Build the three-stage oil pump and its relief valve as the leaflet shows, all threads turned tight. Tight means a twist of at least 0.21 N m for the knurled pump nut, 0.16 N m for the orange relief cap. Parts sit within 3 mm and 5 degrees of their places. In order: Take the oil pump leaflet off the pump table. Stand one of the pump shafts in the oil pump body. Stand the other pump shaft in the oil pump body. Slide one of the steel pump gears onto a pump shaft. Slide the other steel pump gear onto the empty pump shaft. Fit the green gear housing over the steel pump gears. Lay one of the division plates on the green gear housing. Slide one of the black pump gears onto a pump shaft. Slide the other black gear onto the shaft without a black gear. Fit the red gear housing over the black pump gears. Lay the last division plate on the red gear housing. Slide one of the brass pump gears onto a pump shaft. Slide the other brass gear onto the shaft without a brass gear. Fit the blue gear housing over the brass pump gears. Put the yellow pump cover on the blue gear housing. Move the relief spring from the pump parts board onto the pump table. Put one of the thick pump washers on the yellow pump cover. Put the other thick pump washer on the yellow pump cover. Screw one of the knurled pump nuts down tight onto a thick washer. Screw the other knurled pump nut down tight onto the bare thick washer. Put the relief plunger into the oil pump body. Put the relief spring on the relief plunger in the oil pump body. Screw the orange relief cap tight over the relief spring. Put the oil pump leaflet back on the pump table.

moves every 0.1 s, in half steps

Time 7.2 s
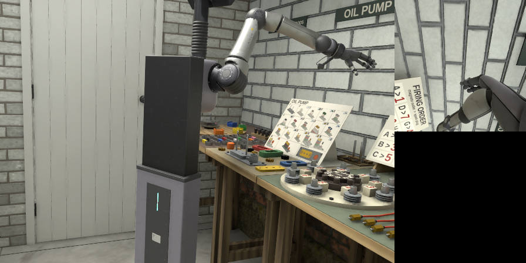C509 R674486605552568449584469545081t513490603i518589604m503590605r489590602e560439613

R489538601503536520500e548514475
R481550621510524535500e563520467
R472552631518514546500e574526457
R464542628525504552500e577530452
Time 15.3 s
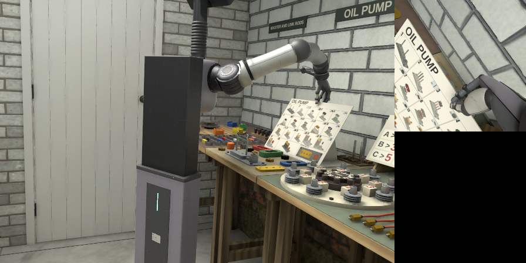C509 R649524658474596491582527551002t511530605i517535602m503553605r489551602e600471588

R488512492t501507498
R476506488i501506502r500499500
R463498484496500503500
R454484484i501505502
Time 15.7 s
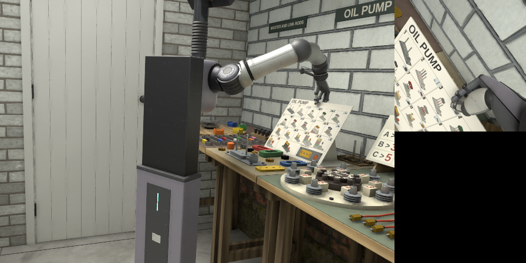C509 R647524656474596490582528551002t511531604i517538603m503554606r489552603e600471585

R446478481
R444472479
R448466481t501504499
R454462484e490496465
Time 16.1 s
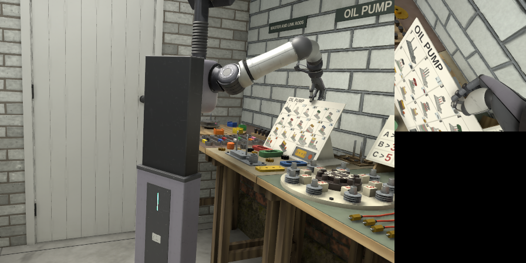C509 R639521653473596489581529551002t511532604i518539604m503555606r489553603e598469579

R465454488
R476442492
R481420493
R481396495t502508497i499497499m500497499r500498499
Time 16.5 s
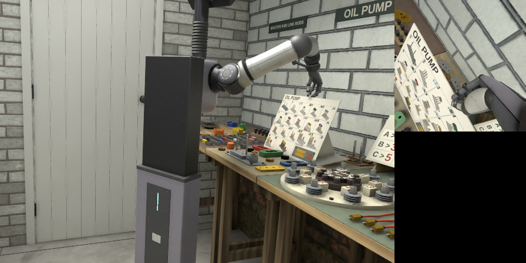C509 R635513651473596489581529550001t511534604i518541605m503553605r489550602e596467576

R474378492t502511496i499495498m500497499r500498499
R468372489t502507497i499496498m500499499e476462502
R465378488t501500502i500501501m500496501r500496501e478466502
R467392487t501499502m500497501
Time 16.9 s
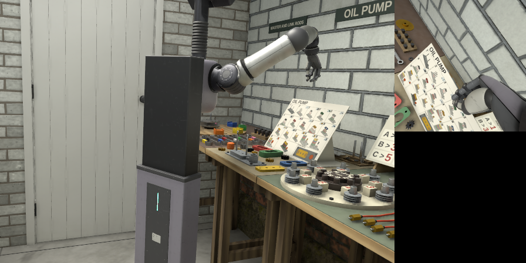C509 R632495650473596489582529550000t511536603i518542605m503550604r489548602e593461576

R474418490m500496501r500496500
R481444493m500495500r500496500
R487468496m500495500
Rt502506498i499496498m500499499r500498500
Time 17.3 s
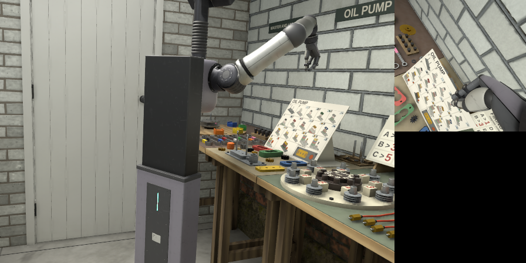C509 R629485648473596489581529550000t511535605i518543606m503545606r489543602e590458576

R496492501t503513495i499492497m500498498
Rt503519493i499490496m500497498
Rt503511496i499493497m500498499
Rt502502499i499498499m501500500
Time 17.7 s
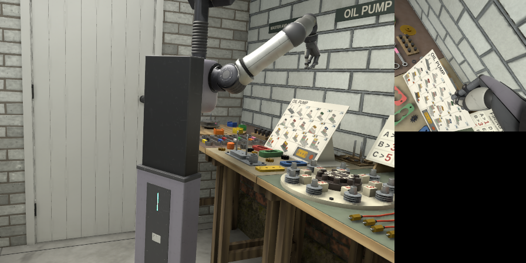C509 R628483648473596489581529550000t511540604i518541605m503545605r489542602e590458577

R498500500m501500500
R500502500t502502499i500498499
R511510504500502500500t502498500i501502500m500502500r500504500
R526520512t501489501i501510501m500508500r500507500
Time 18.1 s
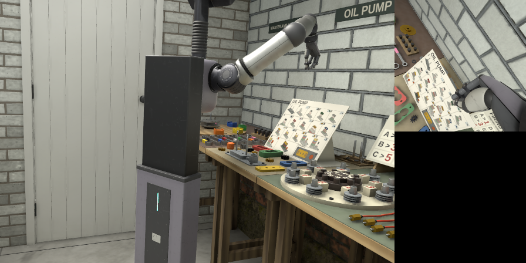C509 R629484648473596489581529550000t511537604i518543605m504546605r489543602e590458577

R552538521500504500500t501483501i500515501m500510500r500515500
R574554530500504500500i500513500m500510500
R591566535500506500500
R598574538500506498500i499503499
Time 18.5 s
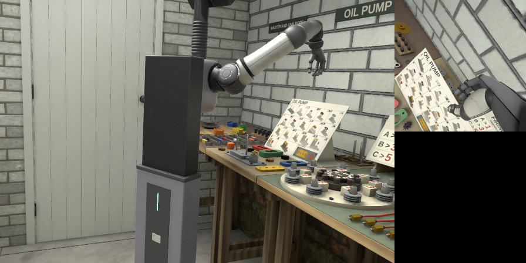C509 R638491652472595490582529549023t512521605i519557606m504557605r489557602e593460583

R589586535500506498500t501499499i499500499
R574596530500506498500t501500500i499500500r500501500
R546596518e526542524
R519588507500504498500
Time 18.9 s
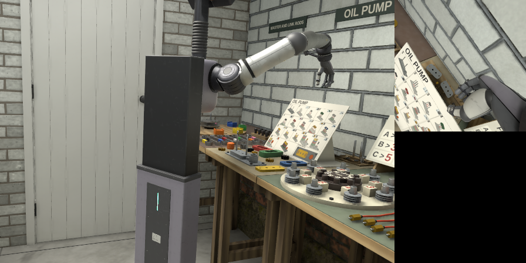C509 R651505657472595490584530546025t513521605i518558605m504558605r489558602e597465592

R500568500
R491546497
R489526498502502500500
R494512499
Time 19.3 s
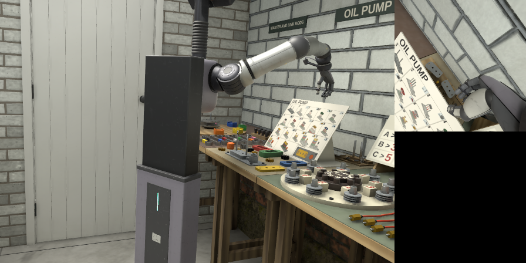C509 R651514657472596490585529545025t513521605i517558606m504558605r489558602e599468590

hold
hold
hold
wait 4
R492506499t500502500i500498500r500496500
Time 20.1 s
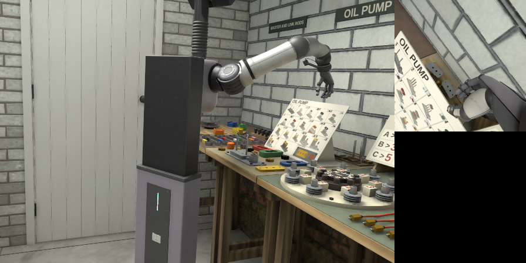C509 R651515657472596491585529545025t513521605i517558606m504558605r489558602e599468590

R485514497t501513497i500493498m500497499
R481522495t500504500i500496500m500497500
R479526494498500498500t501509498i500495499m500497500
R483530493t502520491i500488496m500494498
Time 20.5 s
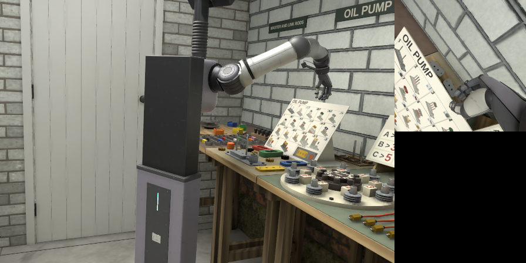C509 R649518656472596491585529544011t513530603i517552605m504555605r489555602e599468588

R485532495t500502500i500498500m500499500
R489534498t499491503i500504502m500500501
R494534499i500506502
R496538499i500508503
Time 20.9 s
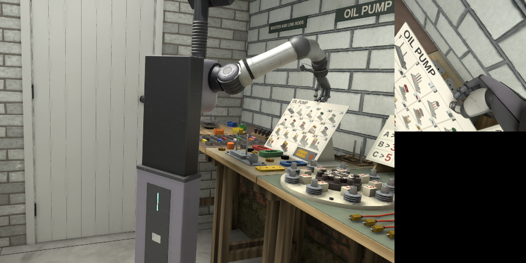C509 R648521656474596492585527545010t513527604i517546603m504554605r489554602e599469586

R496544499i501510503
R493542497i501512504
Ri501515505
Ri501518507
Ri502521507
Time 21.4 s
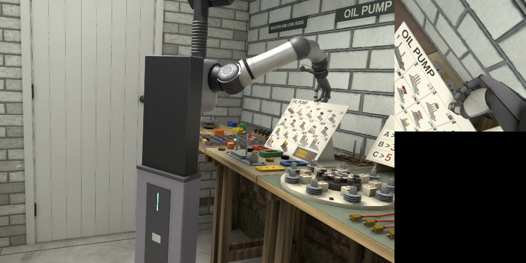C509 R649522657475596493586526545010t513526605i517543600m504554605r489554602e599469586

Ri502524507
Ri502526507
R491536495t500496500i502531506m500503500r500503500
R491524497t500495500i502535505m500505500r500505500
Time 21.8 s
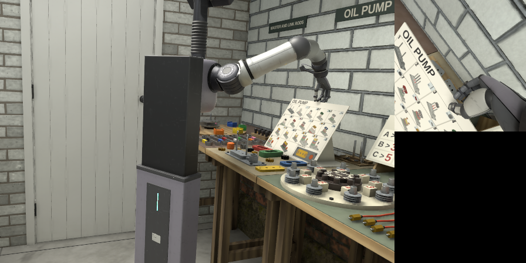C509 R648521656475596493586526545013t513525605i517545602m504554605r489555602e599469586

R495510497t500495500i502537504r500504500
R506498501i503537503
R519488507i503535502
R531488513i503533500
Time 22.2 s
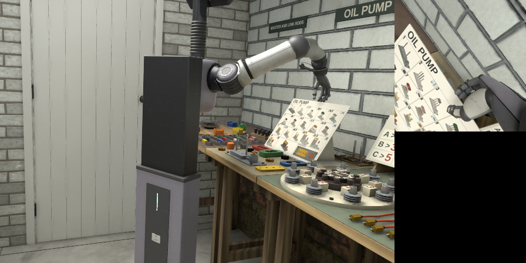C509 R648519655473596491585528544031t512520605i519569607m504559605r489559602e599468587

R531486515i500506500
R518482509i498482501
Ri498477500
Ri499484499
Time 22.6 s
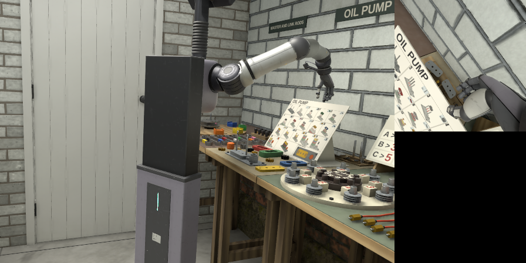C509 R652518657473596490585529544030t512520605i518566607m504559605r489559602e599468591

R500498500
hold
Ri500499500
hold
hold
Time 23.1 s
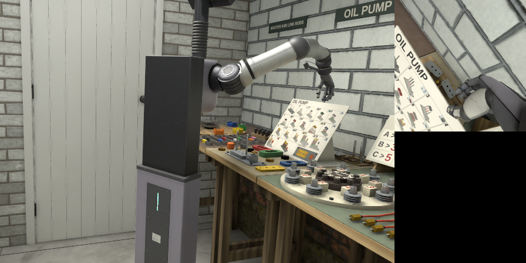C509 R652518657473596490585529544027t513520605i518559606m504559605r489559602e599468591

hold
R494508499t500505500i500494500m500495500r500495500
R487516498t500507499i500495499m500498500e505512485
R483524497502500500500t502520494i499488497m500494498e507512481
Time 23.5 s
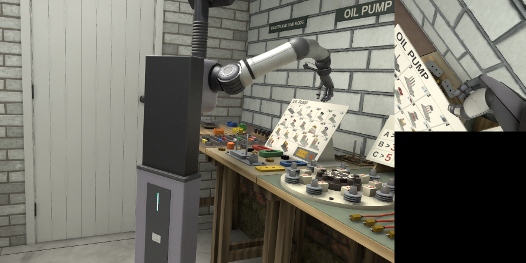C509 R652519657473596490585529544017t513525604i518554605m504556605r489555602e599469590

R481528495t500505498i500496499m500498499
R481528495t501512496i500492498m500495499
R479528496t499496502i500502501m500500501
R481526495t500501500i500499500m500499500r500495500
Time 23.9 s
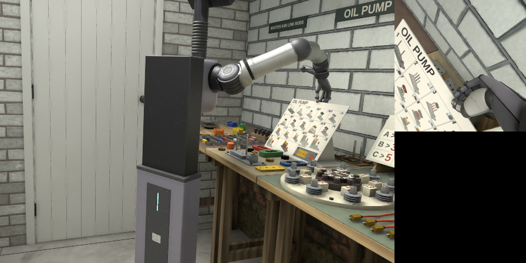C509 R649523656473596491585528544005t513533602i517549604m504552605r489554602e600470587

R485526497t499489504i500506502m500502501r500500499
R489516498t500492502r500501500
Rt500493502i500504501
Rt500498500
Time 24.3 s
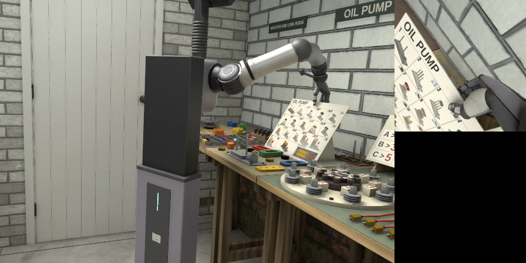C509 R648526656473596491585528545016t513525605i517553606m504554605r489554602e600471586

hold
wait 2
Rt500505500i500495500m500496500r500495500
Ri500494500m500495500r500494500
Rt500505500i500494500m500495500r500494500
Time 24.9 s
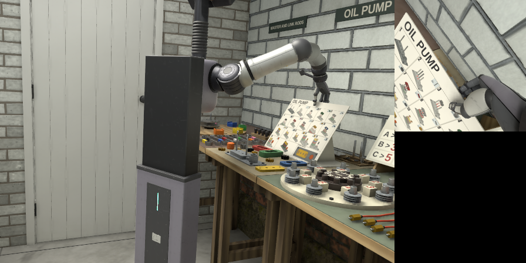C509 R648526656473596491585528545010t513528605i517550606m504551605r489550602e600471585

Rt500505500i500494500m500495500r500494500
Rt500505500i500494500m500495500r500494500
Rt500505500i500494500m500494500
Rt500505498i500494498m500499499r500494499
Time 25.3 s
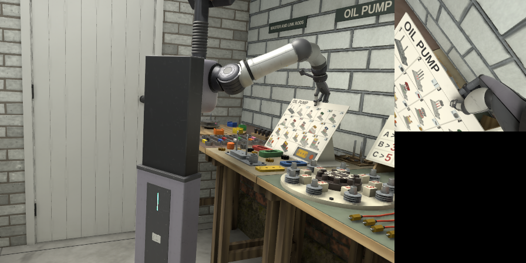C509 R648526656473596491585528544001t513532605i518546606m504545606r489543603e600471585

Rt502516493i499488495m500497497
Rt503526486i498483492m500495496
Rt504529484i498482490m500493496r502495498
Ri498481491r502494497
Rt503527485
R496496501i498480490
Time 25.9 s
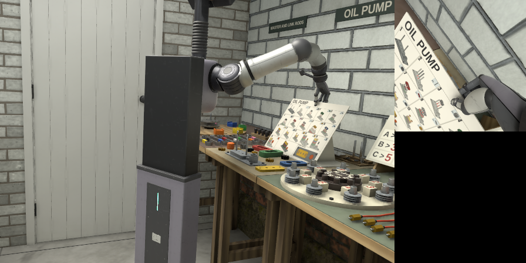C509 R648526656473596491585529545000t513535604i517545606m503544604r489541603e600471585

R485492497
R472484493500500500500
R459478487
R451474484
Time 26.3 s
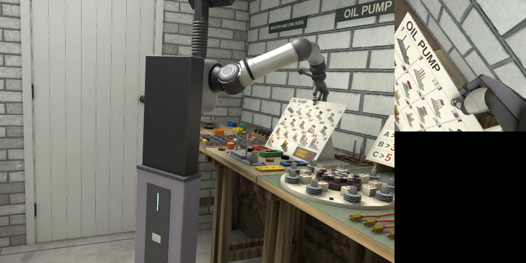C509 R645525655473596491585529545000t513534604i517544606m503543604r489541602e599470583

R446474483
R446472483
R449468485
R453462486
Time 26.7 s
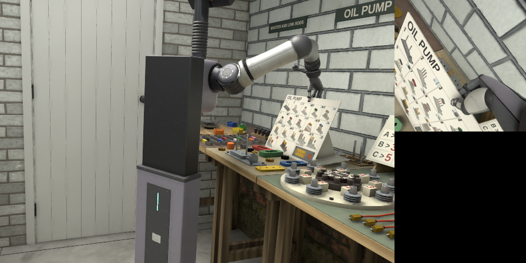C509 R638522653473596491585528545000t513534604i517544606m503543604r489540602e597468577

R464452490
R474440492e490490488
R481416495t502527485m501496498r501497498e489484496
R483394495
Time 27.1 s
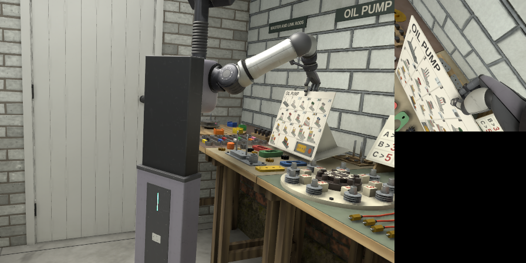C509 R633513651473596491585528545000t514534604i517545606m503542603r490539602e595466574

R474376492
R468368489e478468502
R463376488t501527485i499480490r500498499e486482502
R465392488e496494503
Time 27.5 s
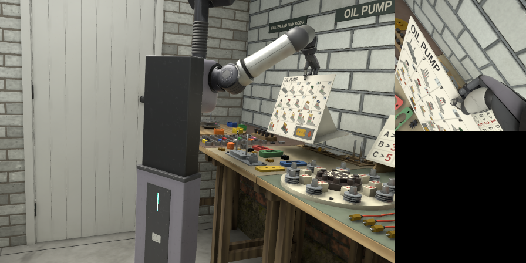C509 R629494650473596491585528545000t514534604i517545606m504543604r490540601e592461575

R474418490e499496504
R481442493
R487464496
hold
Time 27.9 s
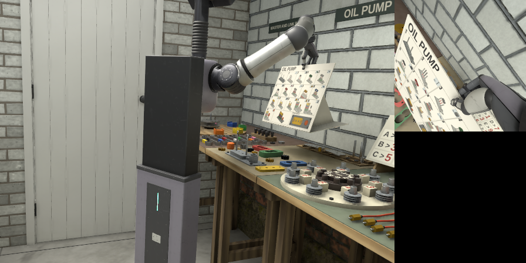C509 R626484648473596491585528545000t513534604i517544606m504543604r490540602e592461575

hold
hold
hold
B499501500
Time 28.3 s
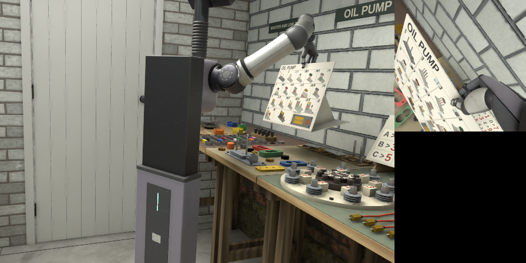C509 R626483648472596491585529545000t513534604i517544606m504543604r489540602e592460575

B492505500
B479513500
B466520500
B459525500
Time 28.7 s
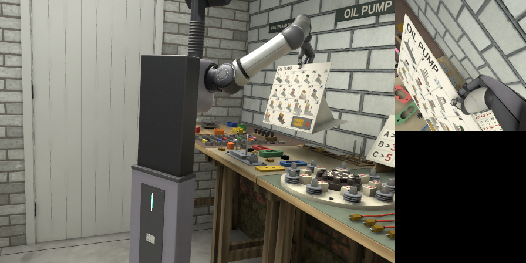C509 R619484645472596491585529545000t513534604i517545606m504543604r489540602e583460572

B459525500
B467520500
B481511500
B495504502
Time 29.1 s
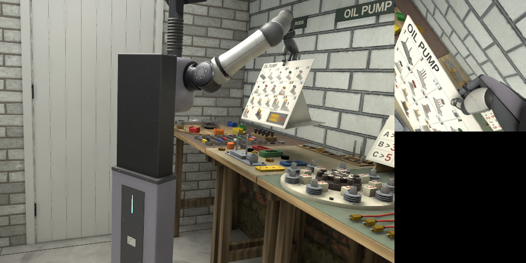C509 R600482638473596491585528545000t514535604i517545606m504543604r489541602e568460566

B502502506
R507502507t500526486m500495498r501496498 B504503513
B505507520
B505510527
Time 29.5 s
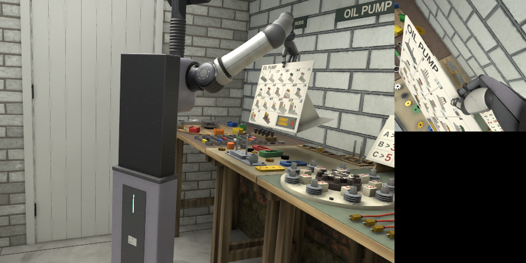C509 R601484645473596490583529548000t513534604i517545606m503543604r490540602e569460571

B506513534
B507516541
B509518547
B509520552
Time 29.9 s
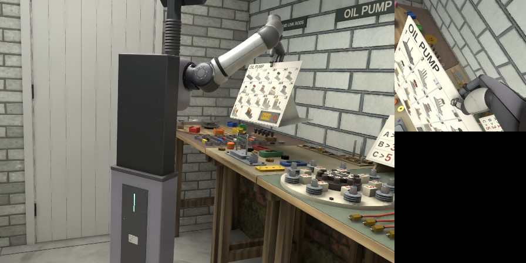C509 R590483665474596487577529557000t513534604i517545606m503543604r490540602e567460589

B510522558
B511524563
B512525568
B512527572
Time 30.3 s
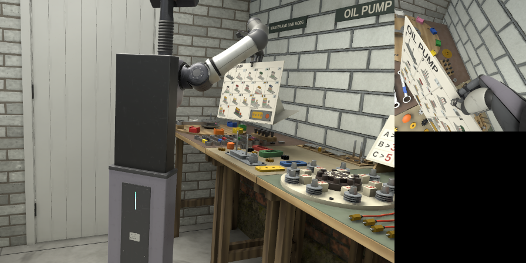C509 R569483695477596483566529570000t513534604i517545606m503543604r490540602e560460615

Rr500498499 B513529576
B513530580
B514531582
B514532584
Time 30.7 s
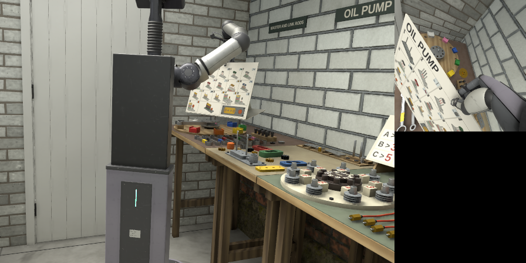C509 R535483727482596478548529583000t513534604i517545606m503543604r489541602e545460647

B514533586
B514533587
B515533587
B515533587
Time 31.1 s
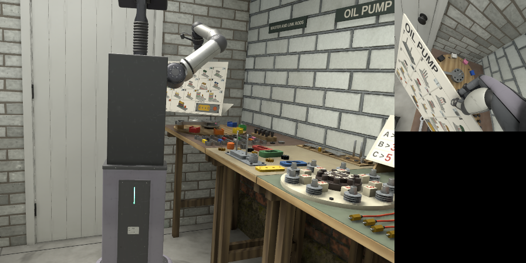C509 R491483751488596474525529592000t513534604i517545606m503543604r489541602e521460677

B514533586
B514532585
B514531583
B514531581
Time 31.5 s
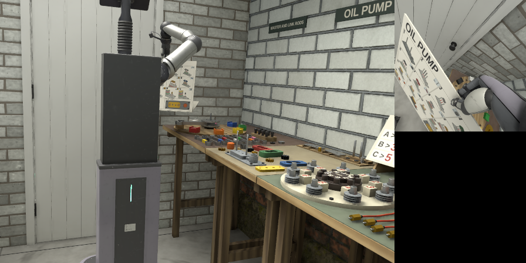C509 R443483764495596471501529596000t513534604i517545606m503543604r489541602e490460699

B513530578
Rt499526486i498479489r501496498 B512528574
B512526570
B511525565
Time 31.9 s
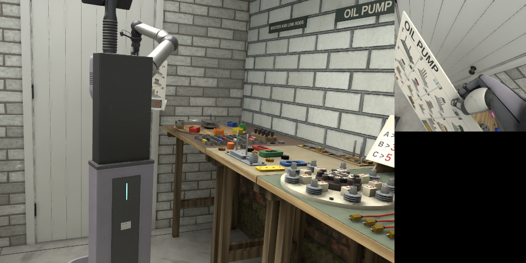C509 R399483764501596471480529594000t513534604i518544606m503543604r489541602e460460711

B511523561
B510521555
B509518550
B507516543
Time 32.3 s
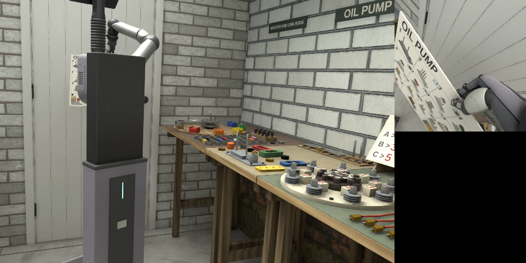C509 R369483760506596471467529590000t513534604i518544606m503543604r489541602e435460716

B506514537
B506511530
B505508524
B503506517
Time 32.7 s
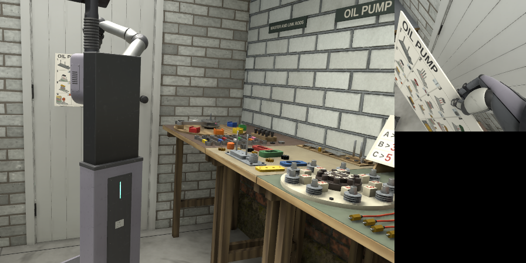C509 R349483753509596472457529586000t513534604i518544606m503543604r489541602e421460717

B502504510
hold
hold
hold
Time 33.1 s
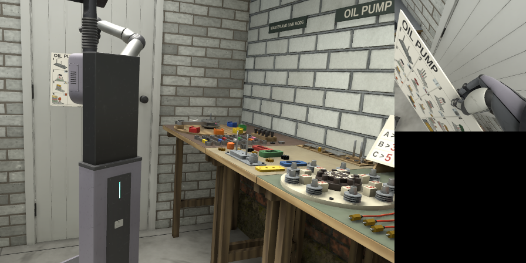C509 R345483752509596472455529585000t513534604i518544606m503543604r489541602e418460717

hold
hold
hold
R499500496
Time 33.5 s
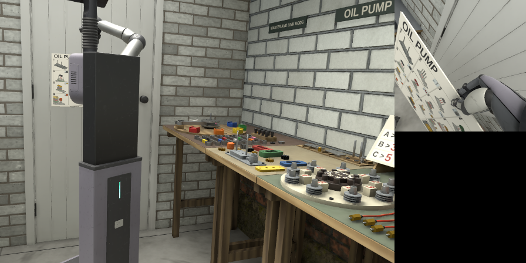C509 R345483752509596472455529585000t513534604i518544606m503543604r489541602e418460717

R500504498e500508500
R500512498e500516500
R500522498e500526500
R499530496e500534500
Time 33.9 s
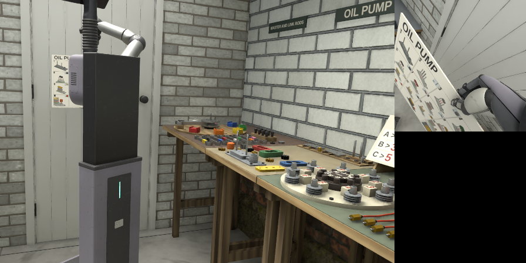C509 R346485752509596472455529585000t513534604i518544606m503543604r489541602e418462718

R499540496e500544500
R499548496e500552500
R500556498e500558500
R500562498e502562502
